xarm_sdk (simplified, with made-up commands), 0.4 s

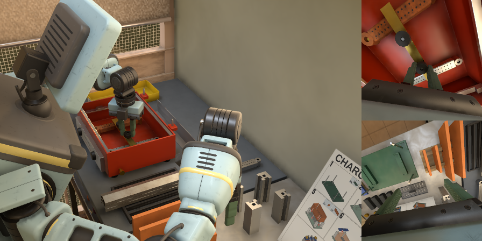R 477 -318 242, 0 0 -100, 0 100 0, 110. L 427 285 78, 0 1 -100, 80 -61 0, 27. Base. Camera 107 -1007 943, 32 79 -53, 93 -37 0
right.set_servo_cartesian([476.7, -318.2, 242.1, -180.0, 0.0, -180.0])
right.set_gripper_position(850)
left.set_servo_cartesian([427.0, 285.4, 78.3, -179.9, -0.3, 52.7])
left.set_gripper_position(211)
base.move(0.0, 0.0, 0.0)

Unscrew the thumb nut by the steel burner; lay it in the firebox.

right.set_servo_cartesian([476.6, -318.5, 242.0, -180.0, 0.0, -180.0])
left.set_servo_cartesian([426.3, 284.7, 78.4, -180.2, 0.3, 104.4])
left.set_gripper_position(6)
base.move(-0.1, -0.1, 0.0)
